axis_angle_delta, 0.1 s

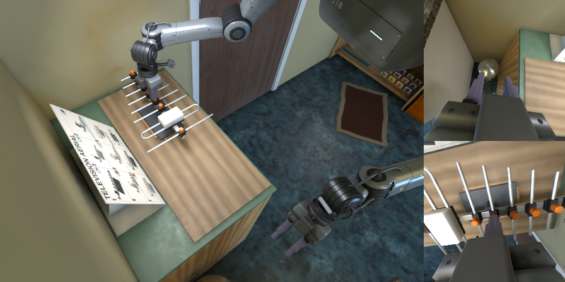R 519 -378 149, -1 0 -100, 22 -98 0, 0. L 371 317 206, 63 11 -77, 17 -99 0, 44. Base. Camera 642 371 967, -25 -48 -84, -91 42 4

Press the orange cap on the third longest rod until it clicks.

right position: -0.1 0.0 -0.7; rotation: -0.35 -0.82 -0.45 0.6
left position: 0.0 0.0 0.1
base: 0.0 0.0 0.0
